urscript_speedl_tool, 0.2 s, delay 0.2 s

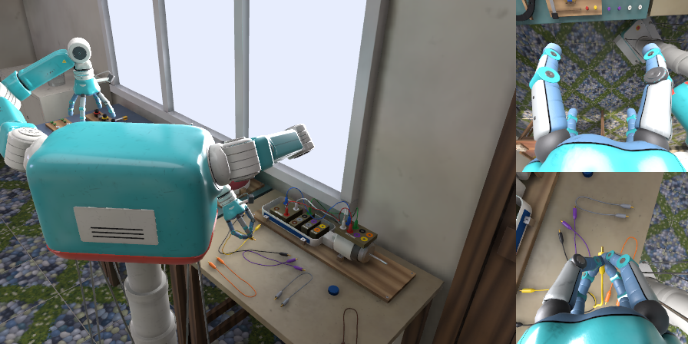R -15 896 1134, 53 78 -33, -84 41 -37, 2, tips 0 -2 120, 6 0 123, 0 13 120, -13 0 120. L -557 572 1367, 0 100 0, 100 0 -5, 126, tips 0 73 123, 73 0 123, 0 -73 123, -73 0 123. Base. Camera 1046, 1 50 87, 100 -2 0

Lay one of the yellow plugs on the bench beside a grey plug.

speedl(in_tool([-0.009, 0.035, 0.228, -0.04, 0.31, 0.38]), a=5) # right
rq_move(255) # right
set_thumb([0.000, 0.000, 0.000]) # right
set_index([0.000, 0.000, 0.000]) # right
set_middle([0.000, 0.000, 0.000]) # right
set_ring([0.000, 0.000, 0.000]) # right
speedl(in_tool([0.000, 0.000, 0.000, 0.00, 0.00, 0.00]), a=5) # left
rq_move(0) # left
set_thumb([0.000, 0.000, 0.000]) # left
set_index([0.000, 0.000, 0.000]) # left
set_middle([0.000, 0.000, 0.000]) # left
set_ring([0.000, 0.000, 0.000]) # left
set_base([0.000, 0.000, 0.00])
